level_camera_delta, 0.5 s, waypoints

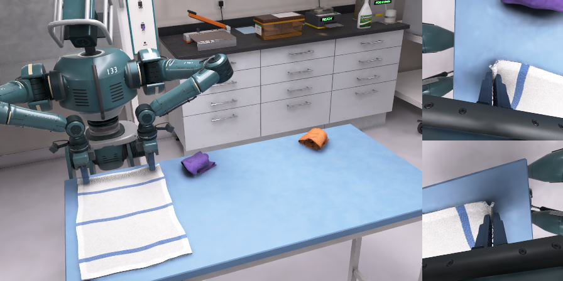R -483 780 1281, 0 100 1, -28 -1 96, 4. L -258 778 1348, -1 100 3, 28 3 -96, 4. Base. Camera 1648, -2 45 89, 100 5 0

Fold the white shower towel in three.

R499492501502500501496 L500492501502500501496
